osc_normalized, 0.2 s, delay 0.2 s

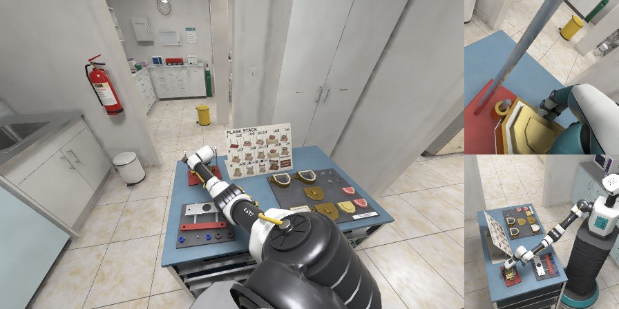R 613 -487 904, 1 1 -100, 83 -55 1, 57, tips 15 11 124, 24 82 125, 6 83 125, -10 43 56, -22 42 51. Base. Head -51 38. Camera 47 -71 1558, 50 -61 -62, -77 -63 0

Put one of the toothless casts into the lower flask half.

[0.000, 0.000, 0.000, 0.000, 0.000, 0.000, -0.34, -0.004, -0.029, 0.000, -0.003, 0.030, 0.001, -0.004, 0.029, 0.000, 0.000, 0.000, 0.000, 0.000, 0.000, 0.000, 0.000, 0.000, 0.000, 0.000, 0.000]
